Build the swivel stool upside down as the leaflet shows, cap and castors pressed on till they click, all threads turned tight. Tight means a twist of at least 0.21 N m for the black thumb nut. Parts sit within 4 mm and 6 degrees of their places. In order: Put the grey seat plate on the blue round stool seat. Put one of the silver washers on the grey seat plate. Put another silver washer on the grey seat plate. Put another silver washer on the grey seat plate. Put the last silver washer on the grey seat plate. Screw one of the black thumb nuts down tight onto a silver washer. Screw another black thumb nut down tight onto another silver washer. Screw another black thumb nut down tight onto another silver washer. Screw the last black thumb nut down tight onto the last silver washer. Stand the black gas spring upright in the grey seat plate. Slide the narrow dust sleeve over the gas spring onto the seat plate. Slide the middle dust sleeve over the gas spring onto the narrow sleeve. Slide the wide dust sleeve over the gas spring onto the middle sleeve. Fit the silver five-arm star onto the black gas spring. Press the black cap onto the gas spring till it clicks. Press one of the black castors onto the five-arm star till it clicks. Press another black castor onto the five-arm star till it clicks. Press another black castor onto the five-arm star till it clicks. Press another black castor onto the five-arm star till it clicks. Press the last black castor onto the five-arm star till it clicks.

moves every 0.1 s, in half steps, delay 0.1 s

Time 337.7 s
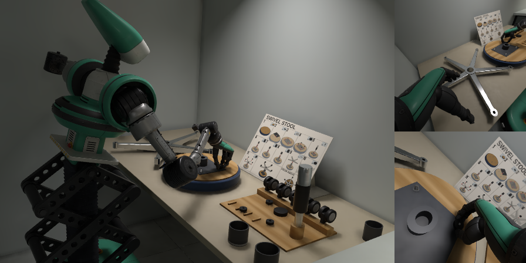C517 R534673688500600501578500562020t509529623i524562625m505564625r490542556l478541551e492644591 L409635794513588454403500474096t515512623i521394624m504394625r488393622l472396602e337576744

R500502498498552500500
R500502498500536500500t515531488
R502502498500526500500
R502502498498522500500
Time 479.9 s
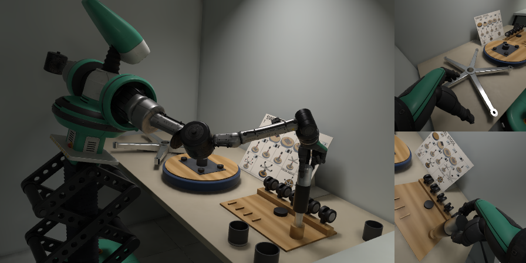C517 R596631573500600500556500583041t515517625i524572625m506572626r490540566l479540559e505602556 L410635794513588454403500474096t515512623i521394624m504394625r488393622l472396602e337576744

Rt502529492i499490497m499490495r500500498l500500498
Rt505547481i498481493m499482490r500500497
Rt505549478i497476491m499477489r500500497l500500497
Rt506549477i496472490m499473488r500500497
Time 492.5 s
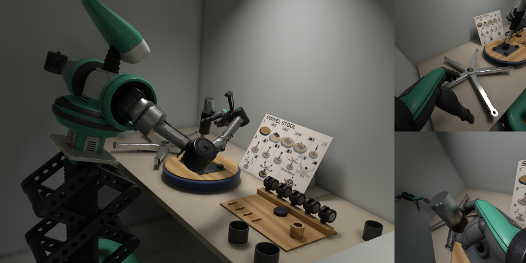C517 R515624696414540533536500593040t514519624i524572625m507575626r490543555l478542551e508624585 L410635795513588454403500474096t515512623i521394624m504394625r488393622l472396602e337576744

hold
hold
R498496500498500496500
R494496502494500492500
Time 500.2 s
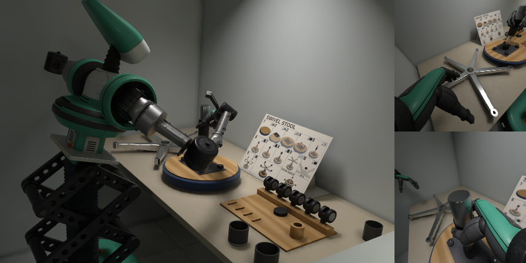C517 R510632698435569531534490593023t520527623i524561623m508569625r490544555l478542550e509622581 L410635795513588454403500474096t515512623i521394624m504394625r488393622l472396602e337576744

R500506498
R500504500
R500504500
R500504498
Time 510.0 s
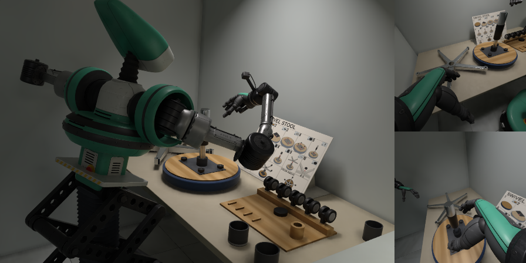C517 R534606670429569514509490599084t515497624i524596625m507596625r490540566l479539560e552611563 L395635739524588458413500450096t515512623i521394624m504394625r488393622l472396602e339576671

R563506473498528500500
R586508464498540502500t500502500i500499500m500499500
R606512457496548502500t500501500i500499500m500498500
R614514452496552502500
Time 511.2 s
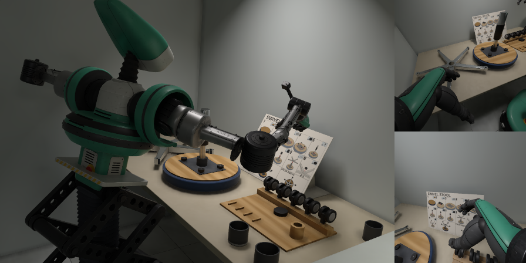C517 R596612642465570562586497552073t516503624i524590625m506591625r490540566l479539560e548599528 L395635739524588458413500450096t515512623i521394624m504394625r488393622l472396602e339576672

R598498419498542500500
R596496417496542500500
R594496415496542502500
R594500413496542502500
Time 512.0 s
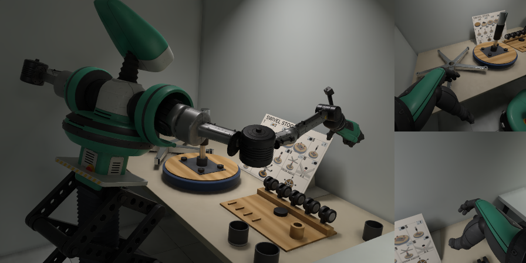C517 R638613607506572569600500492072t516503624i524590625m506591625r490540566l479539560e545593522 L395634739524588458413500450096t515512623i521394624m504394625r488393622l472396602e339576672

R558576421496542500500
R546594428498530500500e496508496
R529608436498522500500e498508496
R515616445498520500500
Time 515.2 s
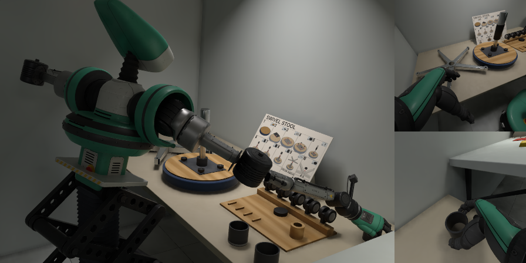C517 R662683575537575555583500444072t516503624i524590625m506591625r490540566l479539560e547617544 L395635739524588458413500450096t515512623i521394624m504394625r488393622l472396602e339576672

hold
R500498498
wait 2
R500500500
Rt499504500i500496500m500497500
Rt499510500i500491500m500492500
Rt500513500i500487500m500488500
Rt500512500i500487500m500488500
Rt500502500i500499500m500500499
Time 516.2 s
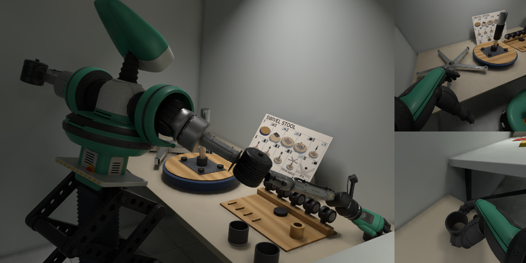C517 R663683575537575555583500444056t515511624i524582625m506583625r490540566l479539560e547617544 L395635739524588458413500450096t515512623i521394624m504394625r488393622l472396602e339576672

Rt501512499i499497500m500499499r500501498l500501498
Rt502521497i499493499m500495498r500500497l501500497
Rt502521497i499490499m500492499r500500497l501500497
Rt502522496i499486498m499489498r500500497l501500497
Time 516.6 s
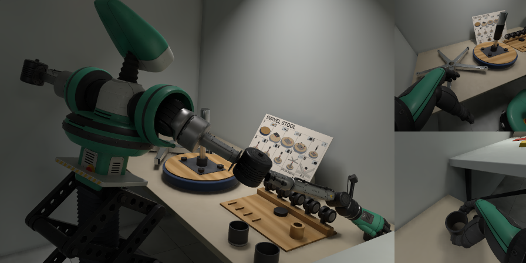C517 R662683575537575555583500444054t515513624i524582626m507582625r490540565l479539558e547617544 L395635739524588458413500450096t515512623i521394624m504394625r488393622l472396602e339576672

Rr500500497
Rr500500497l500500498
Rm500490498r500500497l500500498
hold
R500496500r500501497l500501498
R500482502
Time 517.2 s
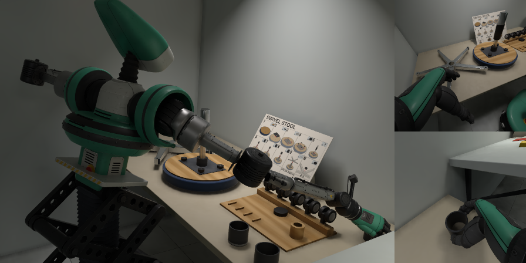C517 R663683575537575555583500444053t515513624i524581625m506581625r490540559l479540554e547617544 L395635739524588458413500450096t515512623i521394624m504394625r488393622l472396602e339576672

R496464506500498500500
R483446529500492500500t501522496r500501499l500501499e497470450
R471436552500484500500e497462446
R458428576500478500500
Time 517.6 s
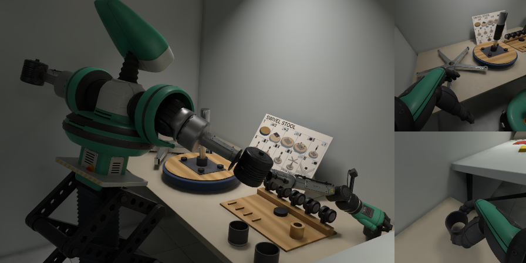C517 R661676577536575555584500446053t515513624i524581625m506581625r490541557l478541552e547614538 L395635739524588458413500450096t515512623i521394624m504394625r488393622l472396602e339576672

R451422591500474500500r499501499l500501499
R445418597500472500500
R445418595500472500500
R441420595500472500500
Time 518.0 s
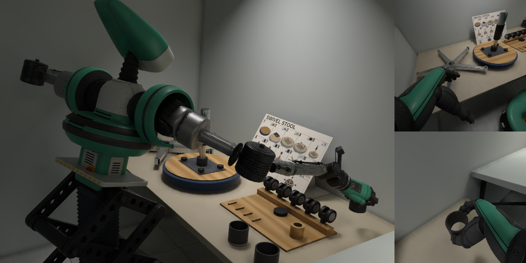C517 R651661595527575560592499460053t514513624i524581625m506581625r490542556l478542551e546606529 L395635739524588458413500450096t515512623i521394624m504394625r488393622l472396602e339576672

R437422593500470502500
R431426592502470502500
R424428588502472500500
R418434584500474500500e504482500
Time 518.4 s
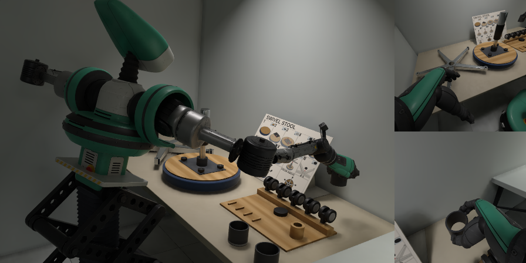C517 R638645614514575564598500479053t514513624i524581625m506581625r490542556l478542551e547602527 L395635739524588458413500450096t515512623i521394624m504394625r488393622l472396602e339576672

R412434583500474500500e504482502
R406440579500476502500
R402446575500476502500
R398450571500476500500
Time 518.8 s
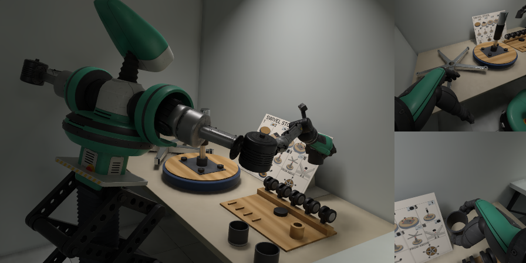C517 R619631631503575566600499496053t514513624i524581625m506581625r490542556l478542551e547599527 L395634739524588458413500450096t515512623i521394624m504394625r488393622l472396602e339576672

R393452568500478500500
R391454566500478502500
R391454566502478502500
R391456566500478500500e514508533
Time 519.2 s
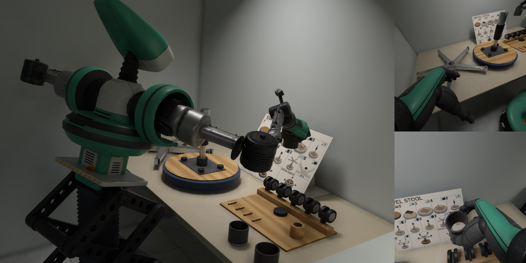C517 R597621645492575565599500512053t514513624i524581625m506581625r490542556l478542551e548600530 L395635739524588458413500450096t515512623i521394624m504394625r488393622l472396602e339576672

R391458564500478500500
R389458564500478500500
R389458562500476502500
R387458560500474502500
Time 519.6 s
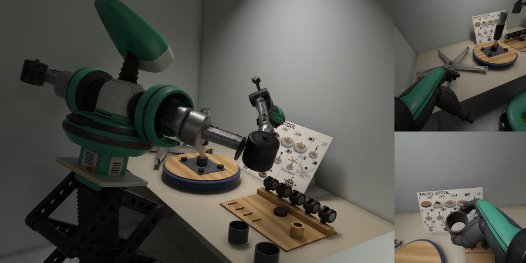C517 R573612659483575564596499527053t514513624i524581625m506581625r490542556l478542551e551602539 L395635739524588458413500450096t515512623i521394624m504394625r488393622l472396602e339576672

R387460560500474500500e512506571
R387462560500472500500
R387462558500470500500
R394466551500472500500
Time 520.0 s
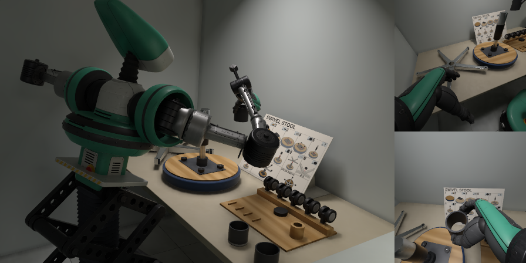C517 R549603671471575559589499545053t514513624i524581625m506581625r490542556l478542551e554604554 L395634739524588459413500450096t515512623i521394624m504394625r488393622l472396602e339576672

R406470545500476500500
R432478532502482502500t503522497i498487499r500501500
R455486520502488502500
R480494509e501492512
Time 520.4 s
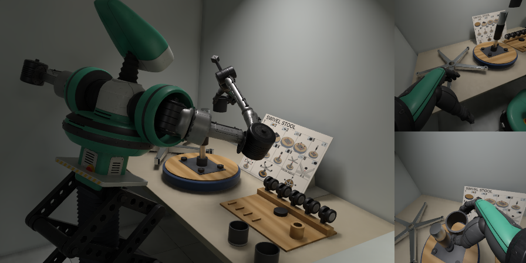C517 R528597680461575553580499560053t514513624i524581625m506581625r490542556l478542551e553604569 L395635740524588458413500450096t515512623i521394624m504394625r488393622l472396602e339576672

R494498502e502492502
hold
R500498498
hold
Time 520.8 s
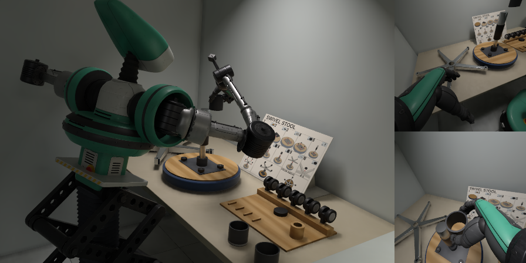C517 R526597682460575552579500562053t515513624i523581626m506581625r490543556l478542551e553603571 L395635739524588458413500450096t515512623i521394624m504394625r488393622l472396602e339576672

hold
hold
R489502515t501523496i499487498
R476502531
R459504552
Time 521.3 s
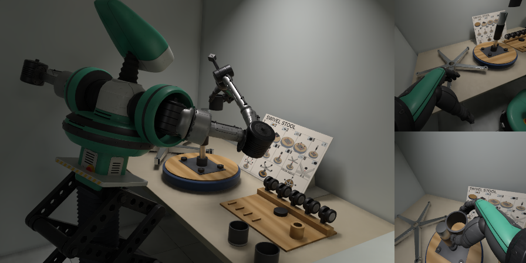C517 R525597682459575553579500561053t515513624i523581626m506581625r490543556l478542551e553604572 L395634739524588458413500450096t515512623i521394624m504394625r488393622l472396602e339576672

R451510565502500500500
R461528552
R477548529
R491560510
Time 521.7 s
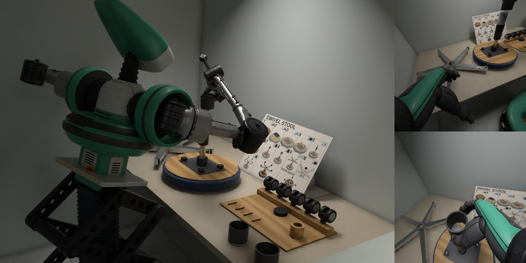C517 R516600694459575553579499562053t515513624i523581625m506581625r490543556l478542551e549605584 L395635740524588458413500450096t515512623i521394624m504394625r488393622l472396602e339576672

R496564502e497526484
R500556500
R502544500
R500522498
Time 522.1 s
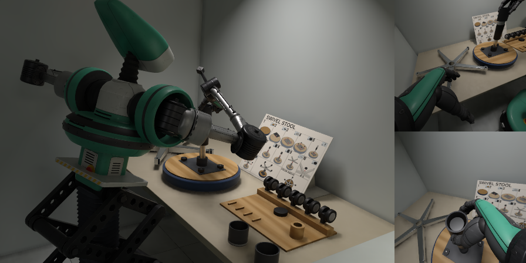C517 R515612695459574553579499562053t515513624i523581625m506581625r490543556l478542551e548610582 L395635739524588458413500450096t515512623i521394624m504394625r488393622l472396602e339576672

R500508498
hold
hold
R500498500
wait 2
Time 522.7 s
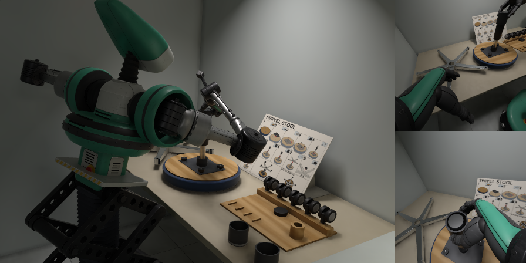C517 R515615695459574553579499562053t515513624i523581625m506581625r490543556l478542551e548612581 L395635739524588458413500450096t515512623i521394624m504394625r488393622l472396602e339576672

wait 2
R498500500
R498502500
R498504500
R498504500
R498504500
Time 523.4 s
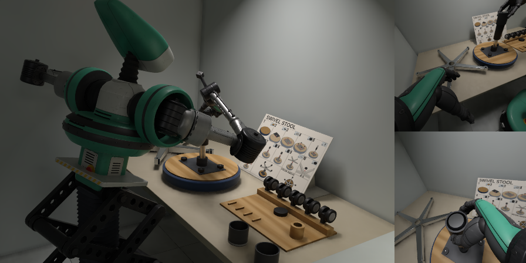C517 R515616695459574553579499562053t515513624i523581625m506581625r490543556l478542551e548612581 L395635739524588458413500450096t515512623i521394624m504394625r488393622l472396602e339576672

R500504498
R500504498
R500504500
hold
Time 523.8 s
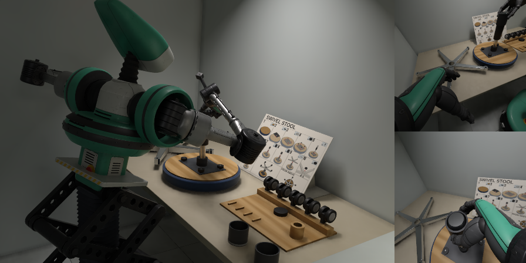C517 R515617695459574553579499562053t515513624i523581625m506581625r490543556l478542551e548613581 L395635739524588458413500450096t515512623i521394624m504394625r488393622l472396602e339576672

hold
Rt501523496m501491499
hold
R500502498
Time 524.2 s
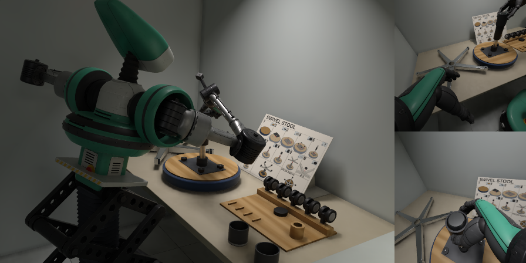C517 R514617695459574553579499562053t514513624i524581625m507581625r490543556l478542551e548613581 L395635739524588458413500450096t515512623i521394624m504394625r488393622l472396602e339576672

R500514498
R500530500
R500548500
R502564500
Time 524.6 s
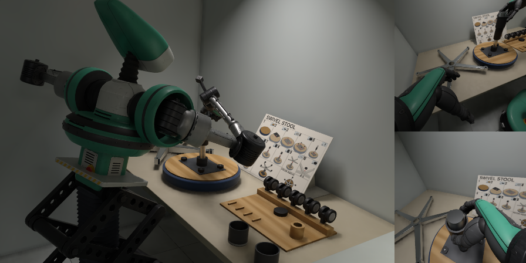C517 R514621695459574553579499562053t514513624i524581625m507581625r490543556l478542551e547614580 L395635739524588458413500450096t515512623i521394624m504394625r488393622l472396602e339576672

R500574500e491524480
R500576500e491524482
R500576498e489526483
R502578498e487530485
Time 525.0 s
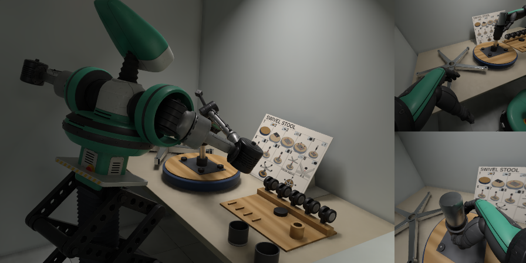C517 R514637695459574553579499562053t514513624i524581625m507581625r490543556l478542551e546620576 L395635739524588459413500450096t515512623i521394624m504394625r488393622l472396602e339576672

R502574500t503523496m499490498e487526487
R500570498
R500554498500502500500
R500536500
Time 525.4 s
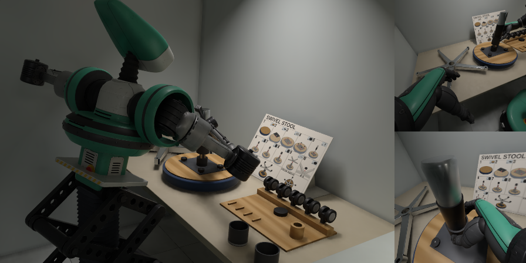C517 R514652695459574553578499562053t514513624i524581625m506581625r490543556l478542551e543625573 L395635739524588458413500450096t515512623i521394624m504394625r488393622l472396602e339576672

R500518500
hold
hold
hold
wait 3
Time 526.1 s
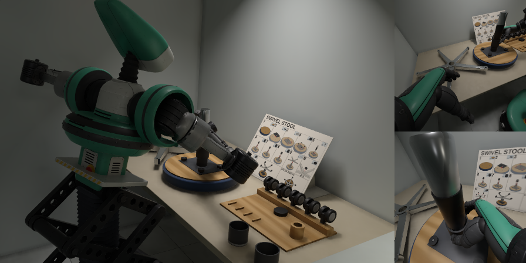C517 R515656695459574553579499561053t514513624i524581625m506581625r490543556l478542551e542628573 L395635739524588458413500450096t515512623i521394624m504394625r488393622l472396602e339576672

R500500500
R498502500
R498504500
R500508500
R500510500
R500510500
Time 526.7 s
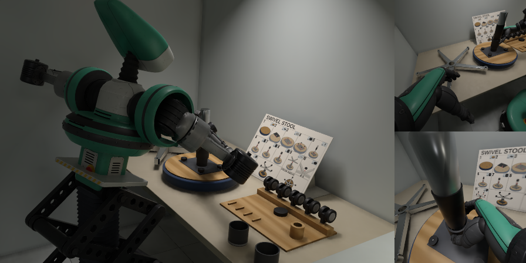C517 R514657695460574553579499561053t514513624i524581625m506581625r490543556l478542551e541628573 L395635739524588458413500450096t515512623i521394624m504394625r488393622l472396602e339576672

R500512498
R500510500
R500510500
R500510500
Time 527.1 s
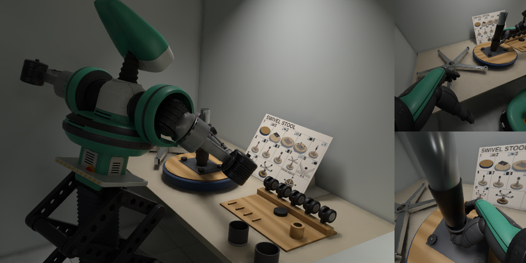C517 R514659695459574553579499561053t515513624i524581625m506581625r490543556l478542551e541629572 L395635739524588458413500450096t515512623i521394624m504394625r488393622l472396602e339576672

R500510500
R500510500
R500510500
R500510500
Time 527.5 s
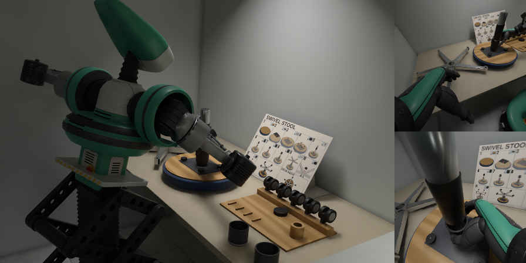C517 R514661696459574553579499561053t515513624i524581625m506581625r490543556l478542551e540630572 L395635739524588458413500450096t515512623i521394624m504394625r488393622l472396602e339576672

R500510498
R500510498
R500510500
R500510500e502498502
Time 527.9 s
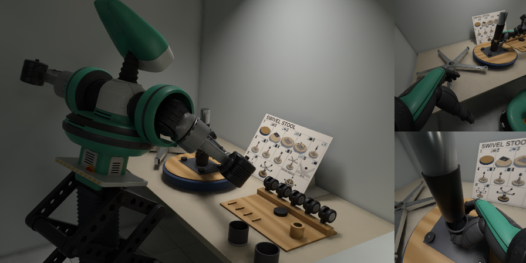C517 R514664695459574553579499561053t515513624i524581625m506581625r490543556l478542551e539631572 L395635739524588458413500450096t515512623i521394624m504394625r488393622l472396602e339576672

R500510500
R500510500
R498508500
hold
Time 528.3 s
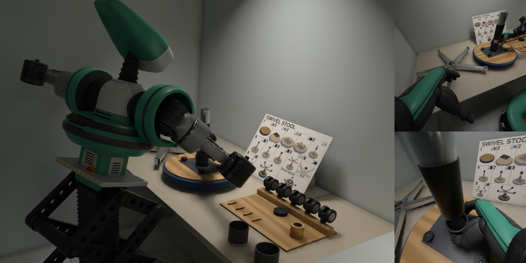C517 R514666696459574553579499561053t515513624i524581625m506581625r490543556l478542551e539631572 L395635739524588458413500450096t515512623i521394624m504394625r488393622l472396602e339576672

R500504498
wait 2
R500504500t500512499i499493500m500495500
R500506500t499500500i500499500m500499500
Rt500499500i500501500m500501500
R502504498t500499500i500502500m500502500
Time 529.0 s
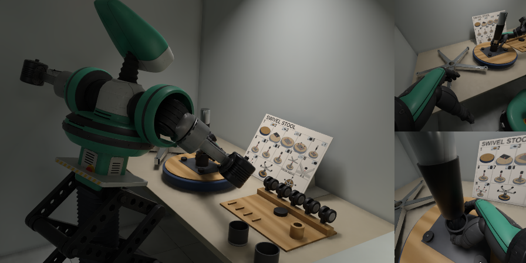C517 R514666695459574553579499561055t515512624i524582626m506581626r490543556l478542551e539631572 L395634739524588458413500450096t515512623i521394624m504394625r488393622l472396602e339576672

R509494488t500499500i500502500m500502500
R519486473t500498500i500503500m500503500
R528478461t500492500i500507500m500508500r500498503l500498503
R532472456t500488500i500511500m500511500r500497504l500499503
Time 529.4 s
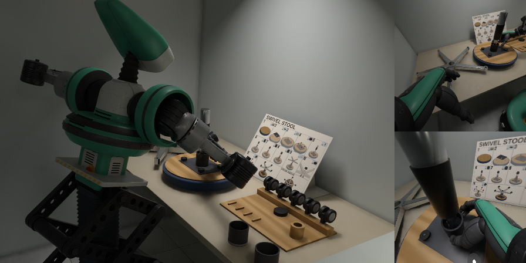C517 R517665692459574553579499561061t515510624i524585626m506585625r490543556l478542551e541630569 L395635740524588458413500450096t515512623i521394624m504394625r488393622l472396602e339576672

R526468467t500491500i500507500r500498506l501498506
R515470481l501499503
R506478494l500500503
Rr500500502l500500502
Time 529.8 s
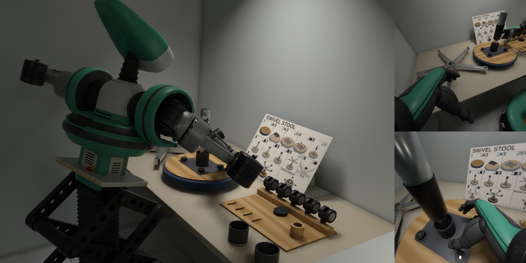C517 R522659686460574553579499561080t515499624i524594626m506594625r490540563l478540556e544626562 L395634739524588458413500450096t515512623i521394624m504394625r488393622l472396602e339576672

Rr500500502
Rr500500502l501500501
Rr500500502l501500501
Re488516497
Re470540494
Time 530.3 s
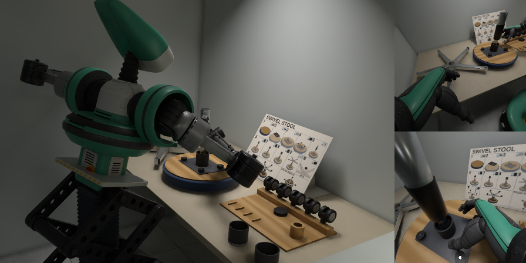C517 R522659686459574553579499561081t515499624i524594626m506595625r490540565l479540558e544626562 L395635739524588458413500450096t515512623i521394624m504394625r488393622l472396602e339576672

Rl500499501e456556494
Re448562497
Re444560499
Re438558503
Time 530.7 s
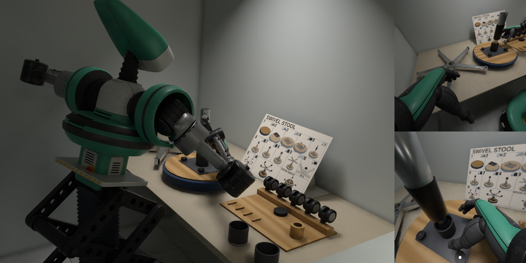C517 R522658686459574553579500561081t515499624i524594626m506595625r490540566l479539560e536636561 L395635739524588458413500450096t515512623i521394624m504394625r488393622l472396602e339576672

Re432556507
Re428552510
Re448534509
R500502498
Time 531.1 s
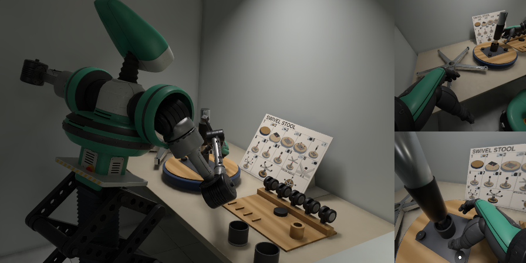C517 R522658686459574553579500561081t515499624i524594626m506595625r490540566l478539560e523647562 L395635739524588458413500450096t515512623i521394624m504394625r488393622l472396602e339576672

hold
hold
R498498498500498500500
R501494486
